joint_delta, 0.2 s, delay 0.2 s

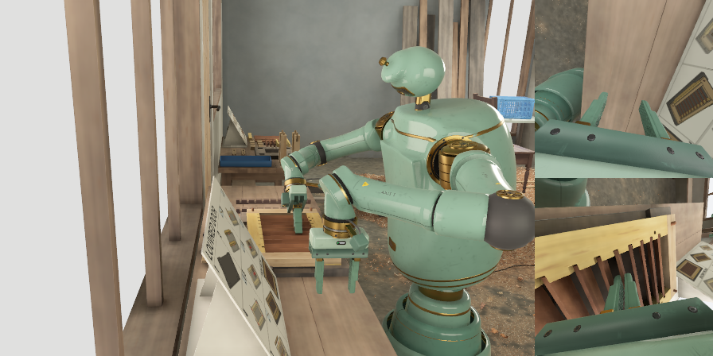R joints 70 45 -72 121 101 -69 86, 424 -46 43, -1 64 -77, -1 77 64, 5. L joints 93 81 -82 127 122 -108 -10, 399 362 84, 0 0 -100, 100 1 0, 56. Torso joints 229. Base. Camera 598 1220 553, -6 -96 -27, -100 6 2

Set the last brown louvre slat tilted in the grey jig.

R500499500499500500499510 B500500500
